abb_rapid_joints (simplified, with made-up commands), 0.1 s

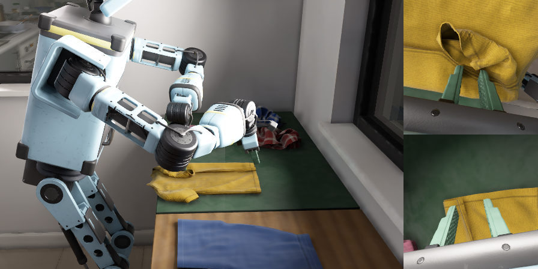R joints 76 28 -67 90 59 -70 58, 567 -82 898, 30 32 -90, 0 -94 -34, 40. L joints 96 9 -112 109 70 -72 17, 308 -11 825, 0 0 -100, -100 -1 0, 25. Torso joints 475. Base. Camera 333 -1433 1533, 3 92 -38, 100 -4 0
T_ROB_R: MoveAbsJ [76.0,28.1,-67.1,89.9,59.0,-70.1,58.3], v10, fine, tool0;
T_ROB_R: g_MoveTo 40.1;
T_ROB_L: MoveAbsJ [95.7,8.6,-112.1,109.5,70.3,-72.1,17.0], v10, fine, tool0;
T_ROB_L: g_MoveTo 24.6;
Set_torso [474.7];
Set_base [0.0,0.0,0.0];

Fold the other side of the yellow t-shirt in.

T_ROB_L: MoveAbsJ [95.2,6.7,-111.6,107.6,70.7,-72.4,16.9], v80, fine, tool0;
